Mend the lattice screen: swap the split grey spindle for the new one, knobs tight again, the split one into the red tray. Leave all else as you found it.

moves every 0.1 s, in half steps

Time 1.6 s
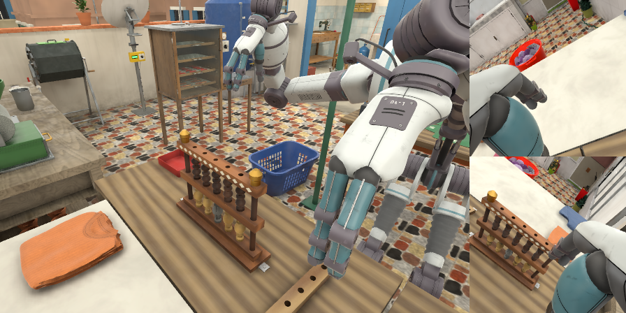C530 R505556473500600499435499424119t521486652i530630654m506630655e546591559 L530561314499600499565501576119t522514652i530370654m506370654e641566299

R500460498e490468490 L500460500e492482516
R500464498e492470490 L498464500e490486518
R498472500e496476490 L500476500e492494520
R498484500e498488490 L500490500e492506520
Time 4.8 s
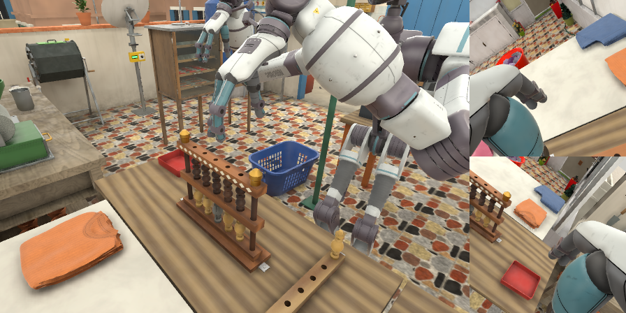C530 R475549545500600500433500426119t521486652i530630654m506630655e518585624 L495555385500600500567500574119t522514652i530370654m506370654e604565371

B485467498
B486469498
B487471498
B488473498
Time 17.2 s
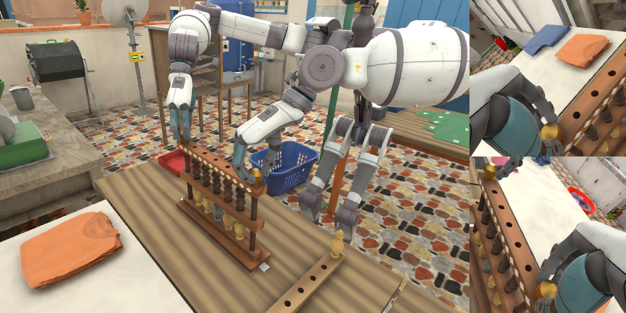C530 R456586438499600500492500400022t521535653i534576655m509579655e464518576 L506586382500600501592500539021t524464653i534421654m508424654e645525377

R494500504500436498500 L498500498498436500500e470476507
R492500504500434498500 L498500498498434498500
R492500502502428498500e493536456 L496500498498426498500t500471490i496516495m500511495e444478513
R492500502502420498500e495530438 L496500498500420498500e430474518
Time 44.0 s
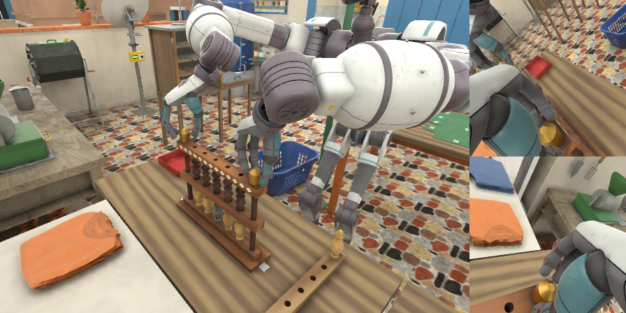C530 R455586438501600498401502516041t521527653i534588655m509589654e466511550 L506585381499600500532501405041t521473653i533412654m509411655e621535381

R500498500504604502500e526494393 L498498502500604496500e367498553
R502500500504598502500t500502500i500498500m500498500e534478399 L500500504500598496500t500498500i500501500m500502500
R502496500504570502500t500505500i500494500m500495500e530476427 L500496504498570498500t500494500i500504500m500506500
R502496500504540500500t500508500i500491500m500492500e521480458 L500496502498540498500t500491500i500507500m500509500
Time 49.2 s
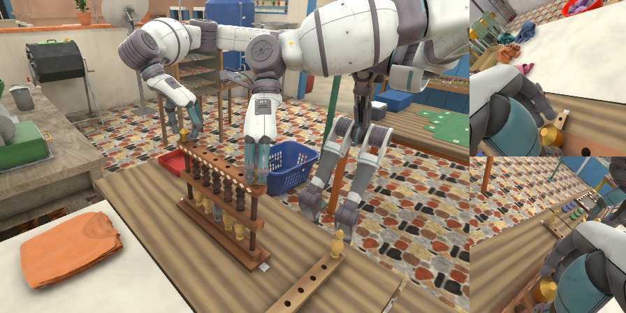C530 R455585438499600502581502441041t521527653i534589655m509589655e462531552 L506585382501600500515500599040t521473653i534412654m509412654e617500391

R500500500496598498500 L502502498502596502500
R500498500496590498500e500472592 L502498500502590502500e593520468
R502498500496582500500 L502500500502582502500
R502498500496574500500 L500498498502574504500e564516481
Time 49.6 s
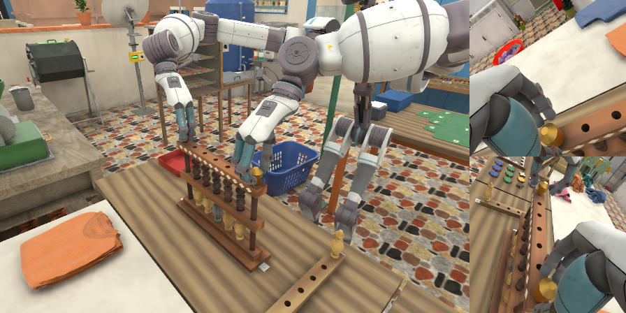C530 R455585438500600502529501404041t521527653i534589655m509589655e462525570 L506585382502600499571499570040t521473653i534412654m509412654e635504384

R502498500496570500500 L500500498502570504500e550512487
R500498500496568502500 L500498498502566502500
R500498500498564502500 L500502498502564502500
R502500500498562500500 L500502498504564502500
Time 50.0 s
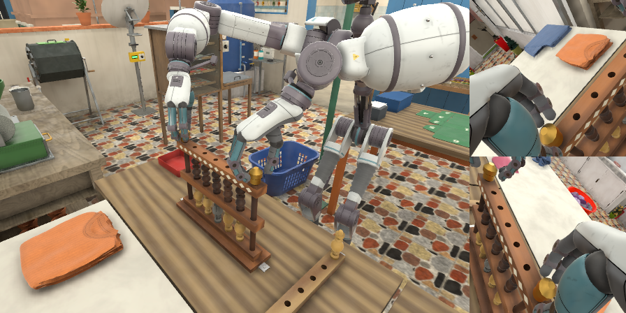C530 R455585438501600500480500402041t521527653i534589655m509589655e464516576 L506585382501600499596500528040t521473653i534412654m509412654e643509381

R502500498500562500500 L500502496504562502500e512544486
R500500498500562502500 L498502496502562500500e500540490
R500498500500562502500 L498500498502562500500
R500498500500564502500 L500500500502564500500e484560488
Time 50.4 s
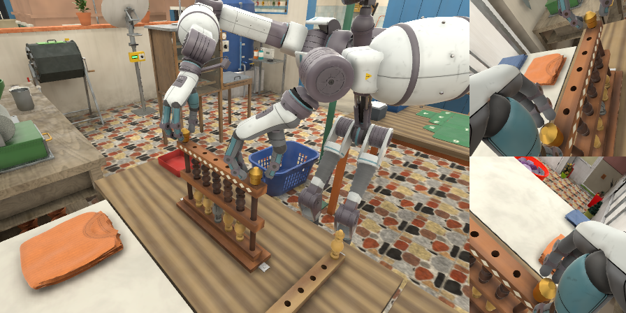C530 R455585438501600500438500421041t521527653i534589655m509589655e466510574 L506585382500600499598499482040t521473653i534412654m509412654e644519378

R500500498502570502500 L500500500502568500500
R500500498502574502500 L498500498502572500500e454552499
R500502498502580502500 L498504498502580498500
R498500498502588502500 L498500500502588498500
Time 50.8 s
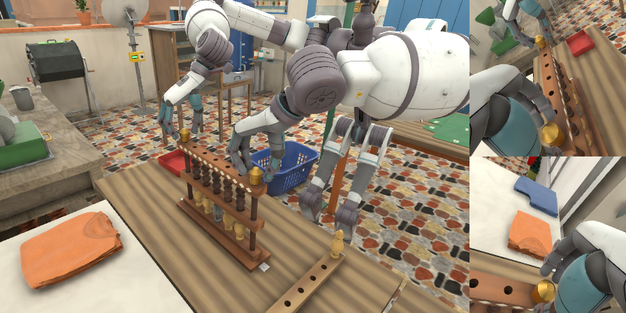C530 R455585438501600499406501467041t521527653i534589655m509589655e467504562 L506584382500600499573500432040t521473653i534412654m509412654e635530378

R498504500502596502500e520480398 L498506502502594498500e398534520
R498500500502600502500 L498502502502600498500
R500498500504604502500e529490391 L500498502500604496500e371506545
R500496498504604500500 L498496502500606496500
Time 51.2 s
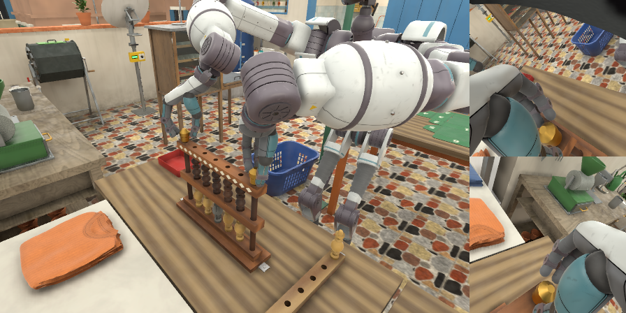C530 R455585438500600498408501540041t521527653i534589655m509589655e471502541 L506585381499600500508501400040t521473653i534412654m509412654e612536384

R502498500504590500500t501503500i500496500m500497500e524506411 L498496504498590496500t500498500i500502500m500503500e389492553
R502502500504562500500t501507500i500493500m500493500 L498500504498560496500t500494500i500506500m500507500
R502498500502534502500t500510500i500490500m500490500 L500496502498532496500t500491500i500509500m500510500
R504500500t500499500i500494500m500495500 L502500502498514496500t500490500i500509500m500505500
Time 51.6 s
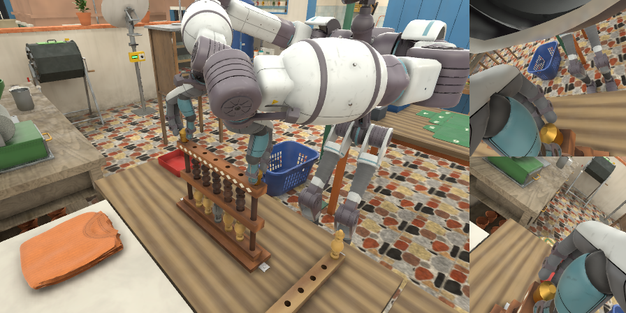C530 R455585438500600499431500572028t521532654i534580655m509581655e474503528 L506585382500600501468501405027t521466653i534419654m509420655e597535392

R502498500502502500500i500494500m500495500 Lt500497500i500504500m500505500
Rt500505499i500498499m500499499 L500500500t501496499m499503499
Rt502522495i499491497m500492497 Lt502479494i498509497m499511496
Rt504537488i497485494m499486493 Lt504464486i497517494m499518492
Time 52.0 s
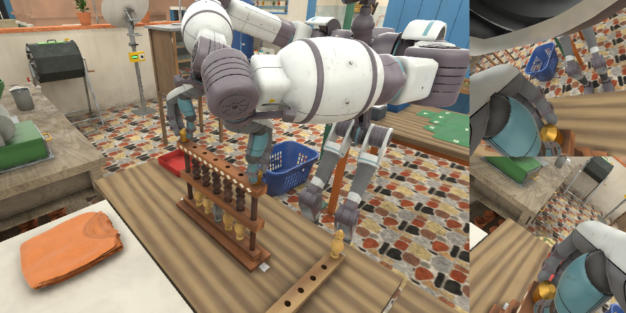C530 R455585438500600500431500572023t521533653i534577654m509577654e474504528 L506585382500600500468500405023t521465653i534422654m509421655e596535393

R498498500500480500500t504534488 L500500500500480500500t505459483i497520493m499520491
R498498502500440500500t504536486i497483493m499485493e487488550 L500500500500440500500t505459483i497520493m499521490e563500465
R498498504498408500500t505540484i498481493m500483492e482480582 L502498500500408500500t504461484
R500498504498396500500t505541483i498480492 L502498500500396502500t504463485i497519493m498520491
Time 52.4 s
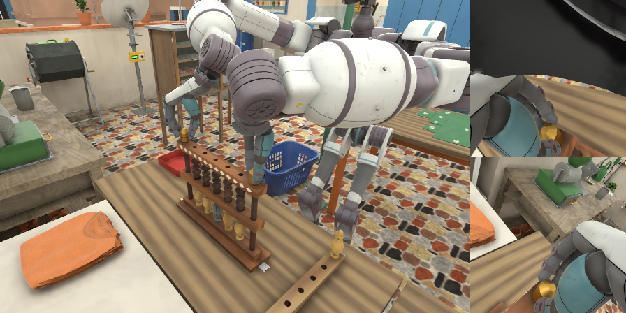C530 R455585438500600500405500533022t521535653i534576654m509577653e472501537 L506585382501600500515499401021t521464653i534422654m510421654e607535387

R500496504500394500500t505539484i497481493e473504609 L502498500500394502500t504466487i497517494m498518492e631492451
R498496502498394498500t504537486i496483494m498484493e475514613 L500498500500394502500t503469489i497515495m498517493
R500496504498398498500t503534487i496484494m498485493 L500498500500398504500t503471490i497514496m499516494
R500496504498408500500t503532489i497485495m499487495e482528598 L500496500500408504500t502472491m499515494e596464484
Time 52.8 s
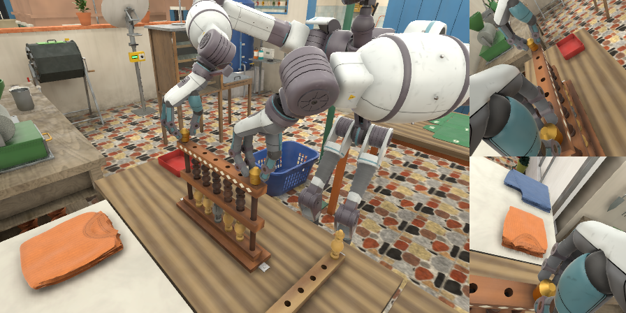C530 R455585438500600501409500459022t522535653i533578654m508577653e468504558 L506585382501600500579499438022t522464653i534422654m508422654e631531378

R498496504498416500500t502528491i498485495m500488495 L500496498500416504500t502474492i498513496m500514495
R498496504498424498500t502527491e490528570 L500496498500424504500t501475492m500513495e556442501
R498496504498432498500t501526491i498486495m500489495 L500496498500432502500t501476492i498512496m500512495
R500494502498436498500t501525492e495522544 L500496498500436502500t501477493i498511497m500511495
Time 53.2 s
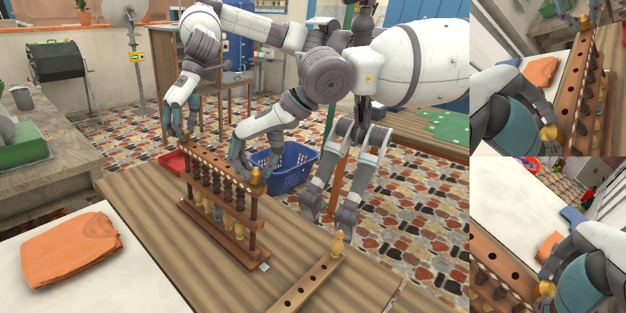C530 R455585438499600501443500418022t522535653i534578654m509578654e466510572 L506585382501600501599499488022t522465653i534422654m509422655e643520378

R500494502498436498500m499488495 L500496498498436502500
R498494502498436498500t501528490i497484494m499487494 L502496498498438502500t500476492m499512495e498428520
R498494502498438498500t502529490i497484495m499486494 L500496500498438500500i498511496e492438520
R498494502498438498500e490544506 L500496500498438500500e486480508
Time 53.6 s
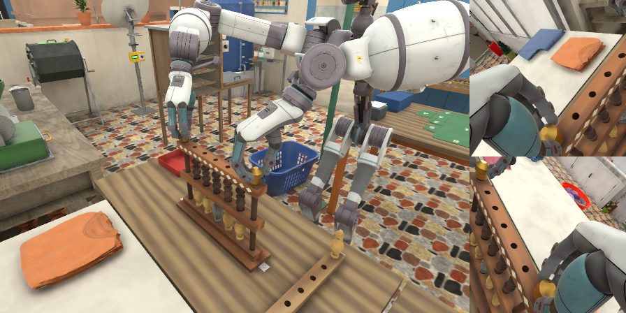C530 R455585438500600500485500401022t522536653i534578654m508578653e464515576 L506585382500600501594499534022t522465653i534422654m509422655e643506382

R498492502498436498500t502532489i497482494m499485494 L500496498498436500500e484520496
R498492500500434500500 L500494498500436500500t501474492i498512497e474520497
R498492500500434500500t502530489 L500494498500434500500t501472491i498512496m500513494
R498492500500428500500t501529489i498483494m500486494 L500494500498428498500
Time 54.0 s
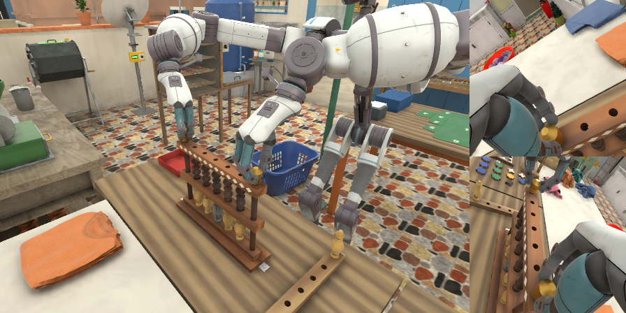C530 R455585438500600500533500406022t522536653i533578654m508578654e462525573 L506585382500600501567499574022t522465653i534423654m509422655e638508382

R498492500500420498500e495532438 L500494500498420498500t501473491
R498492500500412498500t501527490i498484494m500487494e500522422 L500492498498412498500
R498492500500404500500t501527491i497484495e504516402 L500492498498404498500
R500490500502398502500t501526491i497485495e511514384 L500492498498398498500e399486540
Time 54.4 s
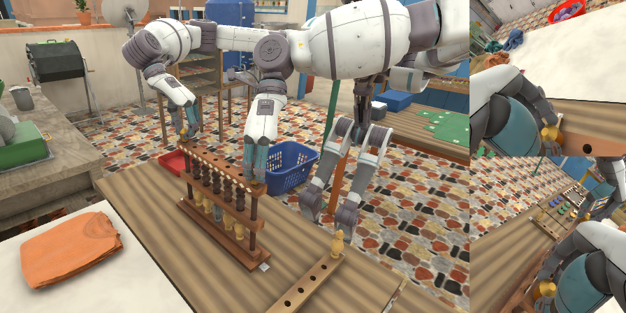C530 R455585438500600499585499447022t521536653i534578654m508578654e462531557 L506585382499600501507499600022t521465653i534423654m510423654e622504387

R498490500502394502500e519506376 L500492498498396498500t501473491m499512495e395494544
R498494498502394500500e527500377 L500492498498394498500e401508542
R500498498504394500500 L500492500500394498500e403504548
R500498498504408502500t503527491i497484495m500486494 L500492500500410496500e421498546
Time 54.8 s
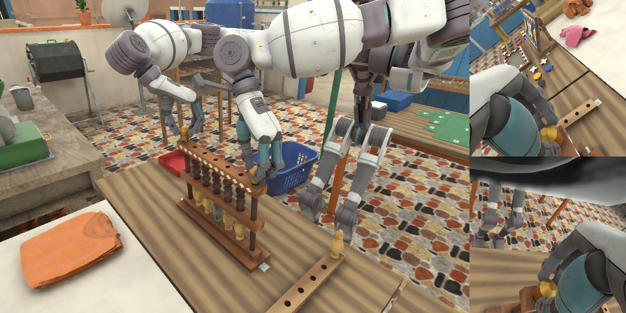C530 R455584438501600499598499521022t520536653i534578654m508578654e466532533 L506584382499600500436499576022t520465653i534423654m509422655e602505396

R500498500502438502500 L500496502500440496500e443502533
R500498500502468502500 L500498502500468498500
R500498500502486502500 L500498502500486498500
Rt503525492i498486495
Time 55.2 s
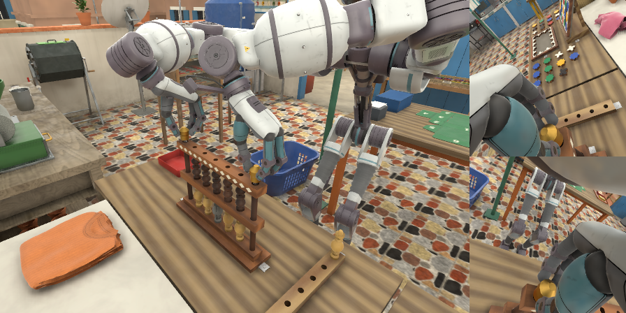C530 R455584438501600499591500542022t520536653i534578655m509578654e469532525 L506584382500600500421500561022t520465653i534423654m509422655e594506400

Rt502519494i498489496m499490496
hold
R500496500t503524492i498487495m499488495 L500498500
R500490500t504531489i497483494m500485493 L500492500
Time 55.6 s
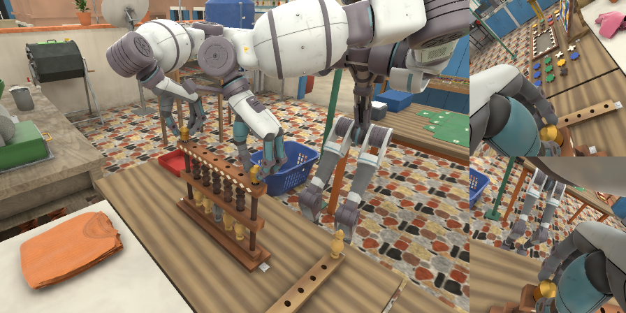C530 R455584438501600500591500542022t520536652i534577654m508578654e469532525 L506584382501600500420500561022t520465653i534423654m509422655e594506400

R500480500t504534487i497482493m500483492 L502482500t503473491
R500472500t504533488i497482494m500484493 L502474500
R500472502500504500500t503526491i498486495m499487494 L502474500500502500500t503475492i497510497m499512495
R496480508500510500500m499487495 L504480496500506500500t503480494i498508497m499510496
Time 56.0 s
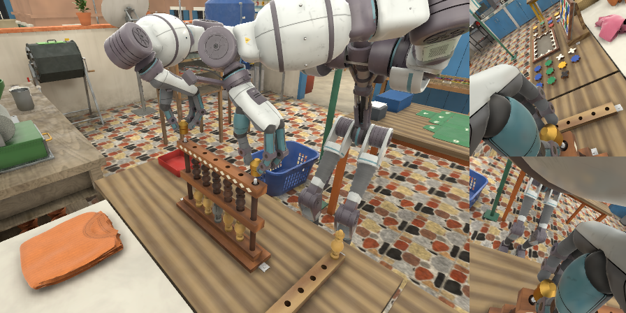C530 R455579438500600500591500541022t520536653i534577654m509578653e469530525 L506579382500600500421500561022t520465653i534423654m509422655e595504401

R490490514500516500500t504529490i497485495m499486494 L508488492500514500500t503477493i498509497m499511495e520480496
R486498518500524500500t504532488i497483494m500484493 L514496488500522500500t503474492i498512497m500513495e528472495
R483500522500532500500t505533488 L518498484500526500500t503470490i497514496m500514494e538476489
R483502526500536500500e483500552 L522500481500530500500i497514495m499515493e544482483
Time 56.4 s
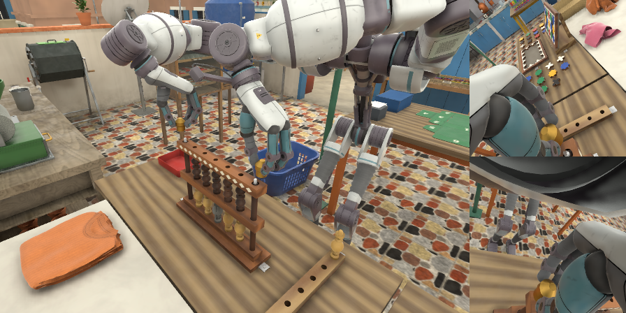C530 R452579442500600500598500521021t520536652i535577654m509578653e467530532 L509578379501600500432500574022t521464653i534422655m509422655e600499399

R481500528500538500500e485496560 L524500479500534500500t503471490m499514494
R481500528500538500500 L526500479500536502500t503472491i498513495
R479502528498538500500t505531488i496484494 L526502479500536502500
R479500528498538500500 L525500477500536500500
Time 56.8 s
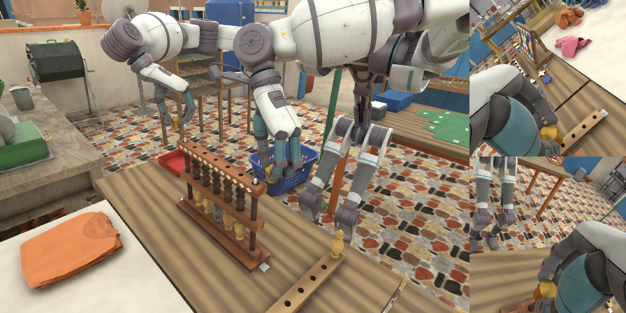C530 R448579447500600500600500496021t520536652i534577654m509578653e463530544 L514579374500600500452500588022t521464653i534423654m509422655e612497394

R479500528500538498500 L524502479500536500500
R479502528500538498500e491500562 L524502479500534500500e558492481
R481502528498538500500t505533488i497483494e493498564 L524504479500534500500e558494483
R481500528498538500500e494498566 L524506479502536500500e560500481
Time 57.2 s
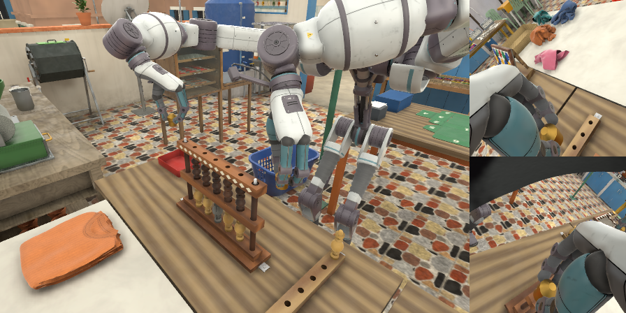C530 R443579454500600500594500465022t521536652i534577654m509578653e462530557 L519580369501600500480500598022t521464653i534423654m509422655e624496390

R481506528500538500500 L524518481502536502500e558510479
R483516524500538500500 L518532482500534502500
R486538520498538500500 L514558486500534500500
R488560514498538500500 L508580492500532500500e528540479
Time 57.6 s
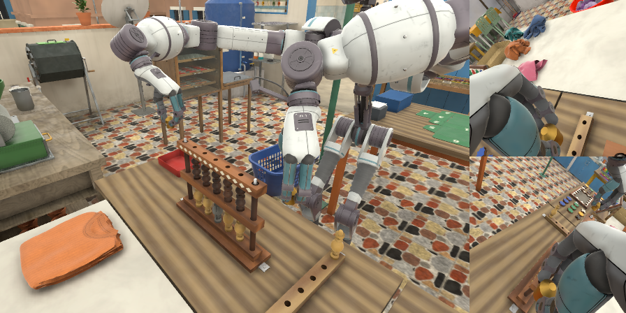C530 R440585459500600500580500439022t521536652i534577654m509578653e461532570 L523589365501600500506500600021t521464653i534423654m509422655e634500385

R492580510498536500500 L504596496500530502500e518544480
R498598504500534500500 L502600500500528502500e510546482
R500604502498534500500t505532489 L502602500500526502500e510550482
R502608500498534500500e501532530 L500600500500526502500
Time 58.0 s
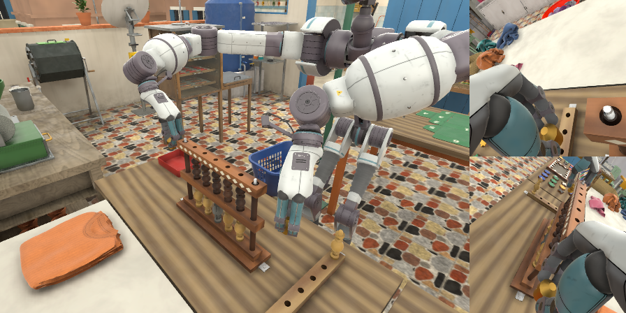C530 R439603459500600500564500423022t521536652i534577654m509578653e461539579 L523607365501600500524500597021t521464653i534423654m509422655e637510381

R502610502498534500500e501530526 L502602500502526500500e510570480
R502608500498532500500e502530520 L500600500500526500500e510572480
R502610502500532500500e502534516 L502604500500526502500e512578484
R502606498498532502500e502530510 L500596500500524502500e518582484
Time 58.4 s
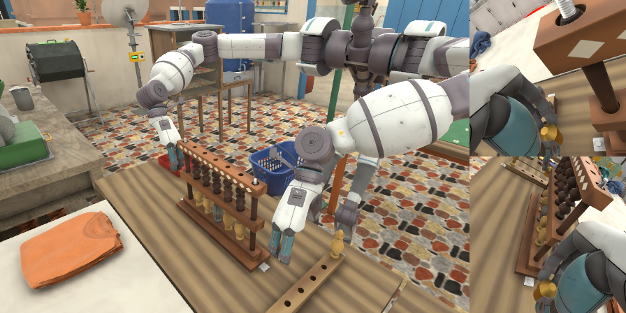C530 R439629460501600501540500408022t521536652i534577654m509578653e462545583 L523632365501600500545500589021t521464653i534423654m509422655e639524378

R502600500498530502500e502526506 L502588500500522502500e512572488
R502584502498524502500e502522502 L502572500500518502500e508548492
R502562500498518502500 L500550500500512502500e498530498
R502542500500510500500t505531489i497484494m499485493 L500534500500506502500
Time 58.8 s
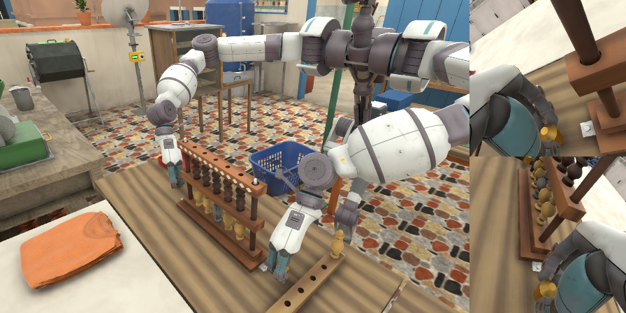C530 R440646460500600500524500403022t521536652i534577654m509578653e462550584 L523646365501600500555500583021t521464653i534423654m509422655e640536376

R500530500500504500500 L500524500
R500520500 L500518500
R502514500 L500512500
R500506500t505532488i498483494
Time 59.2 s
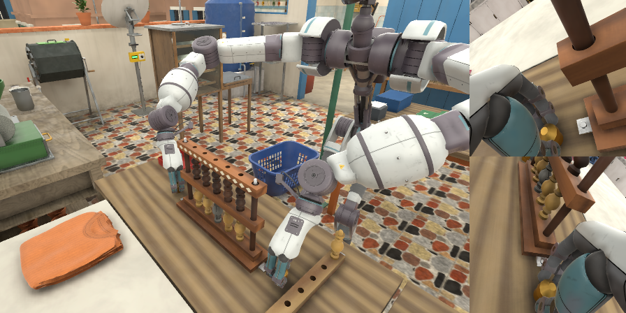C530 R440650459500600500523500403022t521535652i533577654m508578653e462552583 L523649365500600500556500583021t521464653i534423654m509422654e639539376

hold
hold
Lt504471490i497513496
Rt503518495i498491497m500491497 Lt502484496i498507498m500508497
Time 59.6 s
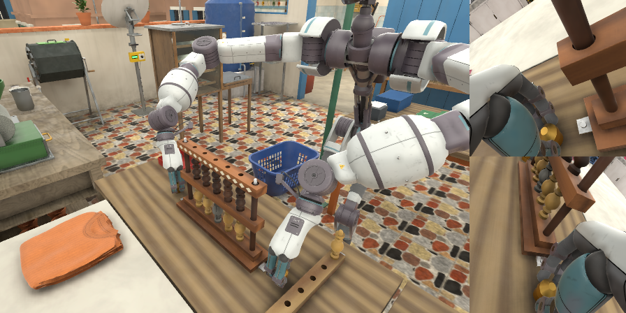C530 R439650460500600500523500403021t521536652i535577654m509578653e462552583 L523649365500600500556500583022t521464653i534423654m509422655e640539376

R500498500t500502500i500499500m500499500 L500502500t500498500i500501500m500501500
Rt500499500i500501500m500501500 Lt500501500i501500500m500499500
Li500499500
Rt500500499i500501500m500501500 L500502500t500500499i500499500m500499500
